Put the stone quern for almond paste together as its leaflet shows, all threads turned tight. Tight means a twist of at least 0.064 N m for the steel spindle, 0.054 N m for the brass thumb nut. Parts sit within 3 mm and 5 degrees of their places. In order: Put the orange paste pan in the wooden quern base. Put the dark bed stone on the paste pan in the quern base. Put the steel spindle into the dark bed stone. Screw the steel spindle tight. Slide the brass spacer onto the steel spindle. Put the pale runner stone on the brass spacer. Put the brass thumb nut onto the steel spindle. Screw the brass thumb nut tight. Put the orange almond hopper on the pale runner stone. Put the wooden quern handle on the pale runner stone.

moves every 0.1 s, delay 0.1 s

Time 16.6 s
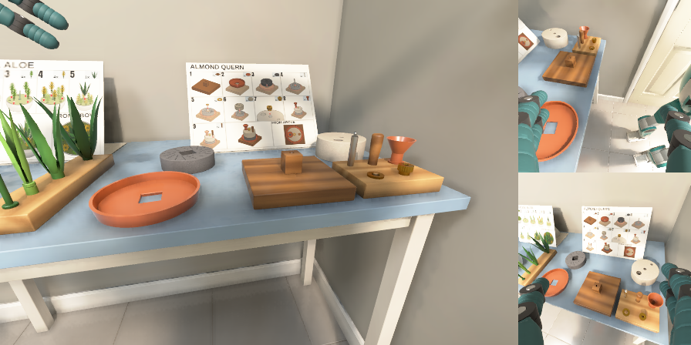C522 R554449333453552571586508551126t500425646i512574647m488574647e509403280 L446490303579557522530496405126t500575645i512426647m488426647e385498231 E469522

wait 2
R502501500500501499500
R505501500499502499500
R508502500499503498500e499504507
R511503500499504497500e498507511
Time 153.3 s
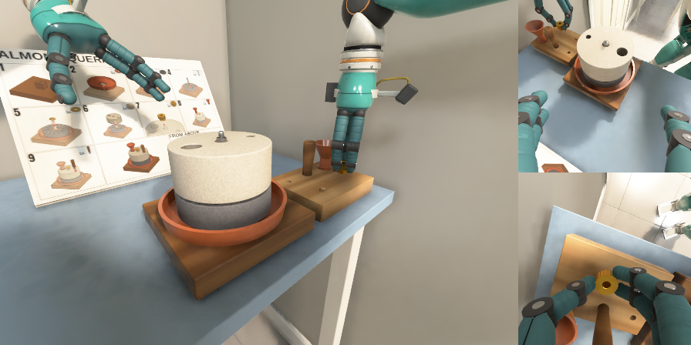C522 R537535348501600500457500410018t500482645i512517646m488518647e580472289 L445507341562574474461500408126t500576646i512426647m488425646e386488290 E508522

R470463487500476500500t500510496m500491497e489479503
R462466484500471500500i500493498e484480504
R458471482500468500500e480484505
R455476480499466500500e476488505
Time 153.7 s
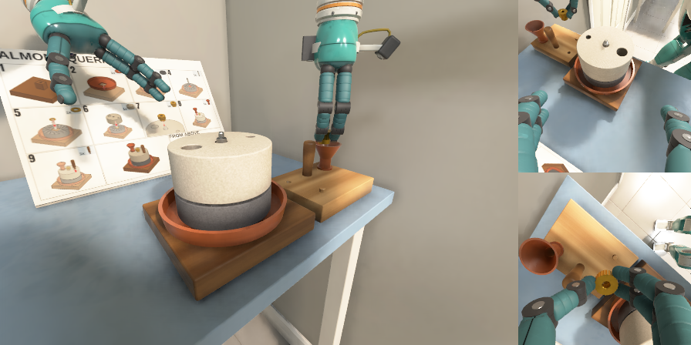C522 R523520342501600500493500400018t500482645i512517646m488517646e576463290 L445507341562574474461500408126t500576646i512426647m488425646e386487290 E508522

R455477480500465500500e474488505
R453480479500463500500e471490504
R453484479500463500500e468493504
R453487480500464500500e467493502
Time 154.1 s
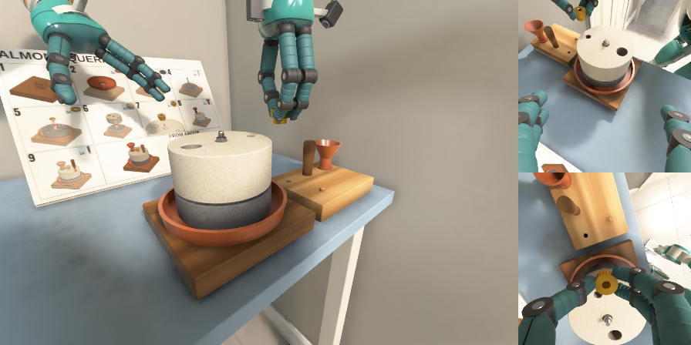C522 R503511334501600500545500411018t500482645i512517646m488517646e565459292 L445507341562574474461500408126t500576646i512426647m488425646e386488290 E508522

R457494481499466500500e468497501
R467501486500475500500
R480507492500485501500
R492507497500493501500
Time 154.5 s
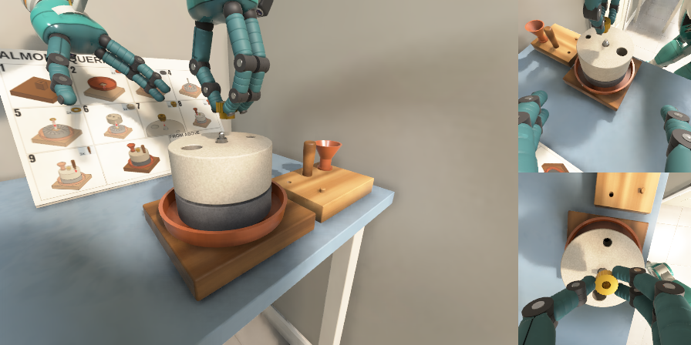C522 R486509327501600501578499438018t500482645i512517646m488517646e552457292 L445508341562574474461500408126t500576646i512426647m488425646e386488290 E508522

R498502499
hold
hold
R500502501499499500500
R500504501499498499500
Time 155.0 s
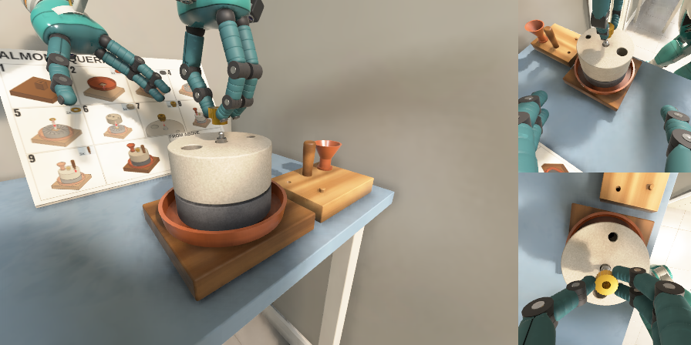C522 R485511326501600500581500441018t500482645i512517646m488517646e551458293 L445508341562574474461500408126t500576646i512426647m488425646e386488290 E508522

R500505500499497499500
R500504500499497499500
R500503500
hold
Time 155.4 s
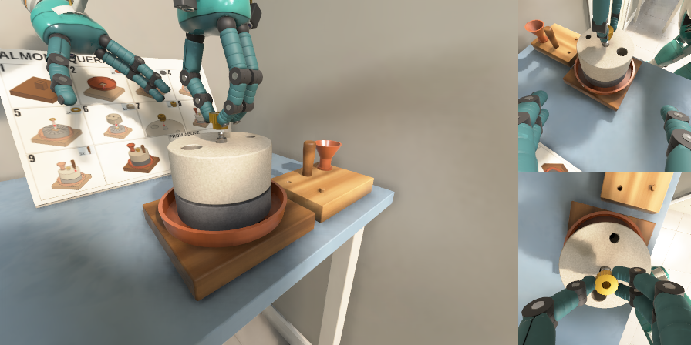C522 R485512326502600499583498444018t500482645i512517646m488517646e549459293 L445508341562574474461500408126t500576646i512426647m488425646e386488290 E508522

hold
hold
R500501501
R501503501499500500500
R501504501
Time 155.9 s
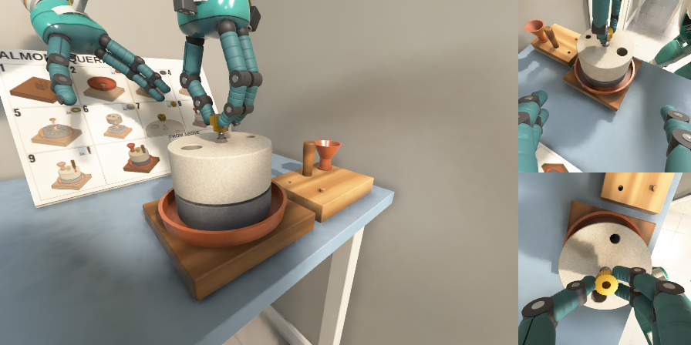C522 R485513327502600498583498444018t500482645i512517646m488517646e549460293 L445508341562574474461500408126t500576646i512426647m488425646e386488290 E508522

R500504500
hold
hold
R501501501500515500500
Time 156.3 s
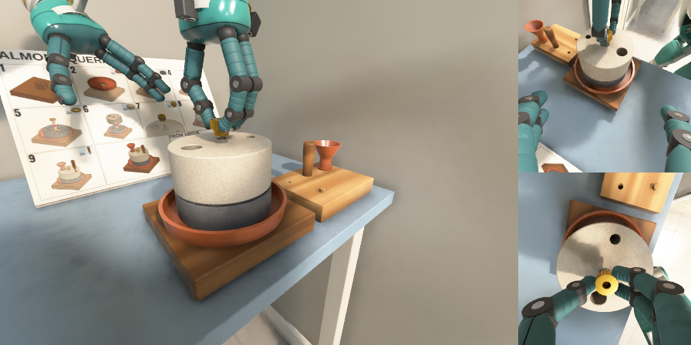C522 R485514327502600498583497444017t500482645i512517646m488518646e549461293 L445508341562574474461500408126t500576646i512426647m488425646e386488290 E508522

R501501501500531500500
R501501501500543500500e503497500
R502501501500550500500
R502501501500554500500
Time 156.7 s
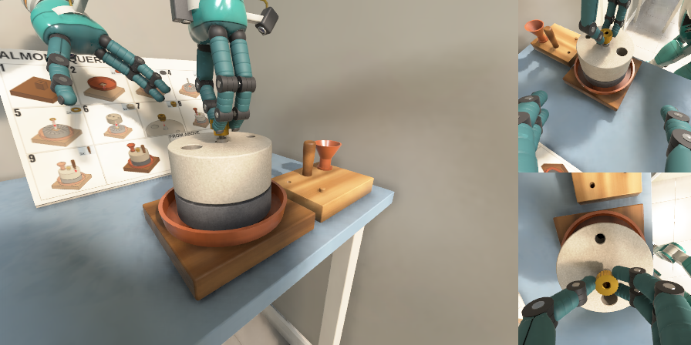C522 R485514327501600497547497412017t500483645i512517646m488518646e550460293 L445508341562574474461500408126t500576646i512426647m488425646e386488290 E508522

R502501501500556500500e505498500
R502501501500556500500
R502501500500555500500
R502501500500555500500e503496500
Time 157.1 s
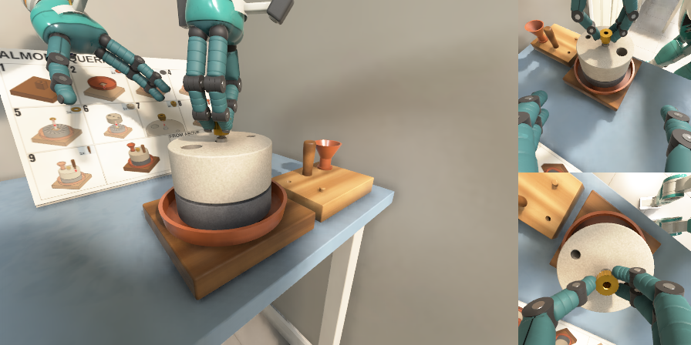C522 R486514327499600498468498405017t500483645i512517646m488518646e552459293 L445507341562574474461500408126t500576646i512426647m488425646e386488290 E508522

R502501500500556500500
R502501500500556500500
R502501500500556500500e504494499
R501501500500555500500
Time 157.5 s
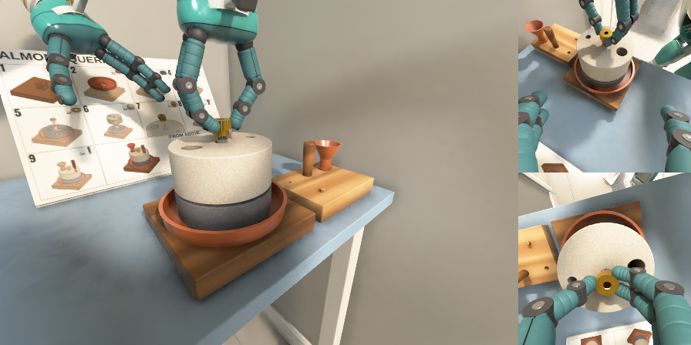C522 R486514326498600500413498450017t500483645i512517646m488518647e554458293 L445508341562574474461500408126t500576646i512426647m488425646e386488290 E508522

R501501499500555500500
R501501499499556500500
R501501499499556500500e498494499
R500501499500556499500
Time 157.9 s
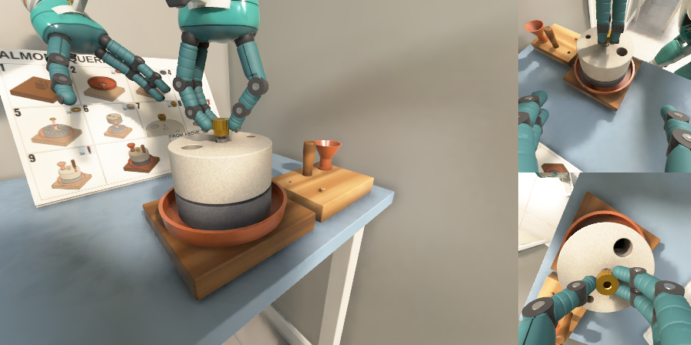C522 R486514326498600502405498530017t500483645i512517646m488518647e554456292 L445508341562574474461500408126t500576646i512426647m488425646e386488290 E508522

R500501500500555499500
R500501500500555500500e497494499
R500501500500556500500
R500501500500556500500
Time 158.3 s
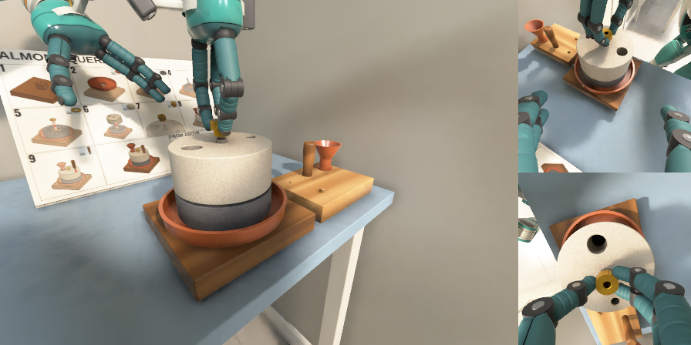C522 R486514325501600503467497594017t500483645i512517646m488518647e552453292 L445508341562574474461500408126t500576646i512426647m488425646e386488290 E508522

R500501500499555500500e494495499
R500501501499555500500
R500501501500556499500
R500502501500556499500e494495499
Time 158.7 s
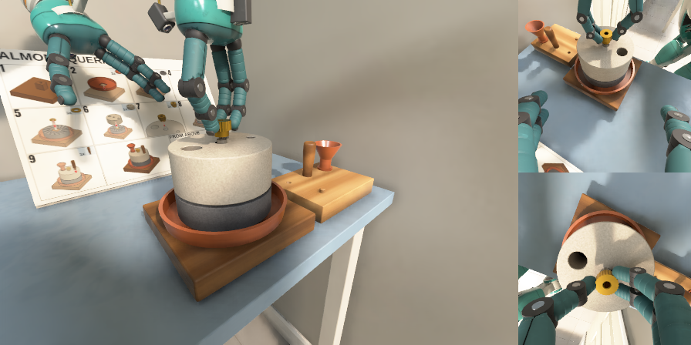C522 R485515326502600502537498593018t500483645i512517646m488518647e550451291 L445508341562574474461500408126t500576646i512426647m488425646e386488289 E508522

R500502501500555500500
R500501501500555500500
R500501501500554500500e496494498
R500502501500547500500
